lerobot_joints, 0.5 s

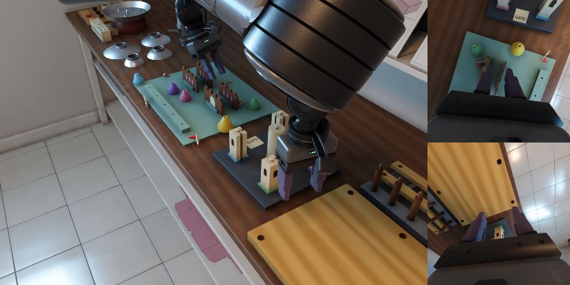R joints 70 66 -108 122 -62 -25 44, 302 -308 212, 0 1 -100, -99 -13 0, 57. L joints 29 82 -99 121 -1 -20 -148, 245 304 151, 32 -33 -89, -87 -47 -14, 29. Torso joints 706. Base. Camera 67 -816 748, 11 78 -61, 98 -17 -4
{"right_j1.pos": 70.3, "right_j2.pos": 65.8, "right_j3.pos": -108.0, "right_j4.pos": 122.0, "right_j5.pos": -61.9, "right_j6.pos": -24.9, "right_j7.pos": 43.5, "right_grip.pos": 61, "left_j1.pos": 29.5, "left_j2.pos": 81.7, "left_j3.pos": -98.6, "left_j4.pos": 121.0, "left_j5.pos": -0.5, "left_j6.pos": -19.7, "left_j7.pos": -148.1, "left_grip.pos": 31, "t1.pos": 706.5, "forward.pos": 0.0, "left.pos": 0.0, "turn_left.pos": 0.0}

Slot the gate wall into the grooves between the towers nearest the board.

{"right_j1.pos": 70.9, "right_j2.pos": 71.4, "right_j3.pos": -107.3, "right_j4.pos": 122.5, "right_j5.pos": -61.9, "right_j6.pos": -23.5, "right_j7.pos": 39.7, "right_grip.pos": 61, "left_j1.pos": 37.9, "left_j2.pos": 68.3, "left_j3.pos": -94.4, "left_j4.pos": 114.5, "left_j5.pos": -41.5, "left_j6.pos": -35.6, "left_j7.pos": -130.2, "left_grip.pos": 31, "t1.pos": 706.5, "forward.pos": -0.1, "left.pos": 0.0, "turn_left.pos": 0.0}
